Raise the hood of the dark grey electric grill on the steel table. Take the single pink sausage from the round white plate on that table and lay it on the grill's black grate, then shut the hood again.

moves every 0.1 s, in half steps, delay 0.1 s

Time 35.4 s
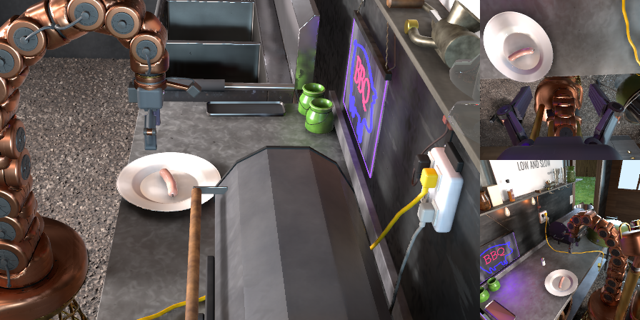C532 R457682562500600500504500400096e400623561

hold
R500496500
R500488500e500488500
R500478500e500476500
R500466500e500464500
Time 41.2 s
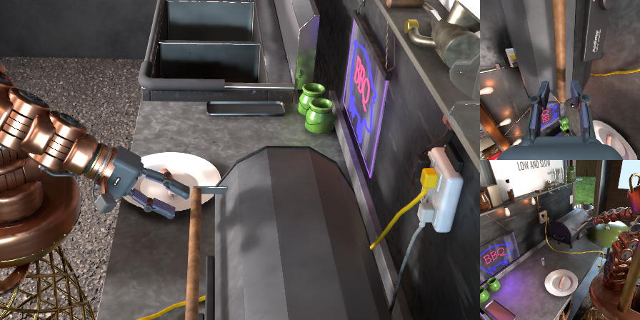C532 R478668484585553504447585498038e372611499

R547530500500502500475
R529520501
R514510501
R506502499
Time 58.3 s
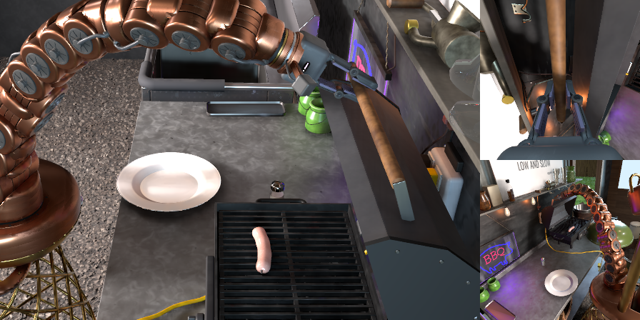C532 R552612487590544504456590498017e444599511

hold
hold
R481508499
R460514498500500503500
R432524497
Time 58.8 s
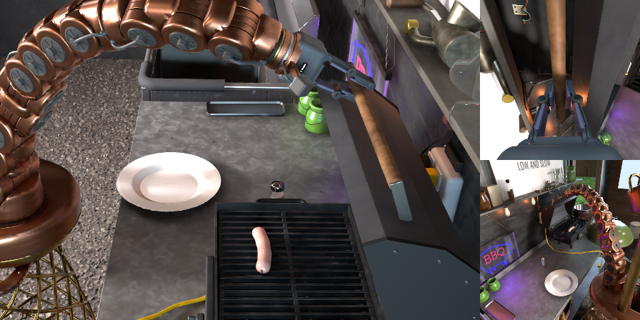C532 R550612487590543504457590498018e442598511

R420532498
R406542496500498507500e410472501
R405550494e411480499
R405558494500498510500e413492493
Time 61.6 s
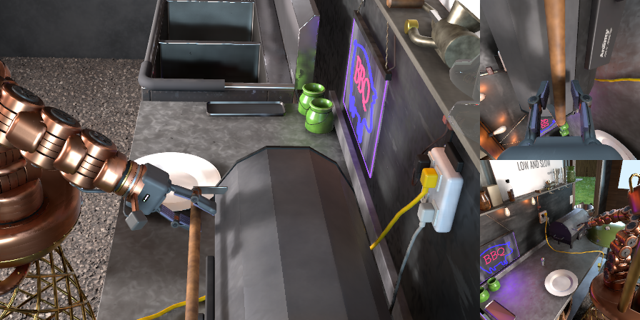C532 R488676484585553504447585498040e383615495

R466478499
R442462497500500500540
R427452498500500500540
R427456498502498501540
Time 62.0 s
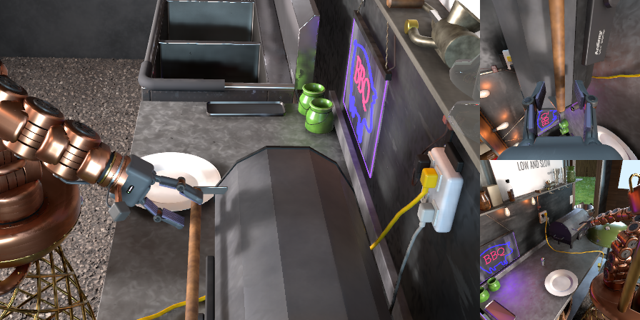C532 R480670484585553503447585498057e376612498

R442464497502498501535
R465478497
R486490499
hold
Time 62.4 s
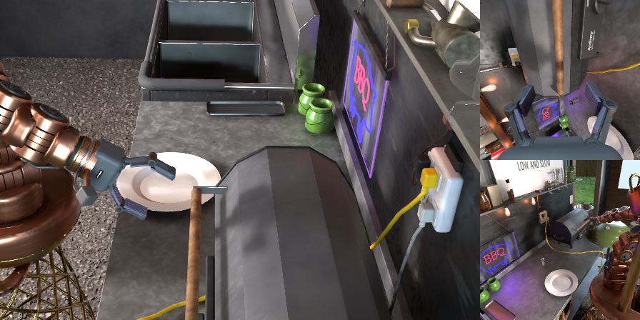C532 R469664484585553503447585498091e365608504

hold
hold
hold
hold
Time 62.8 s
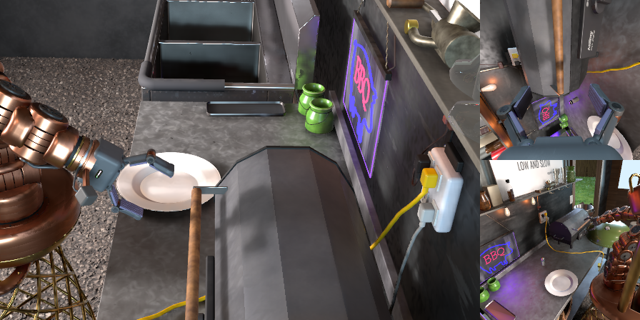C532 R469664484584553504447585498096e365607504

hold
hold
hold
hold
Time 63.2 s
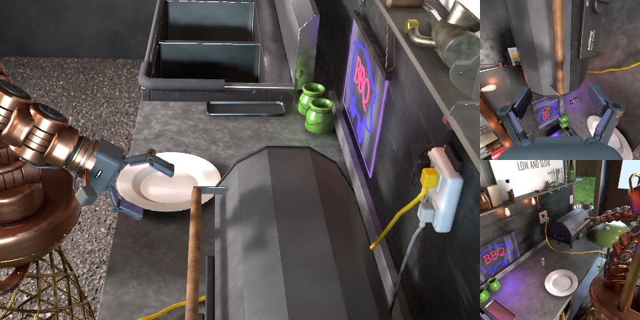C532 R469664484584553504447585498096e365607504

done
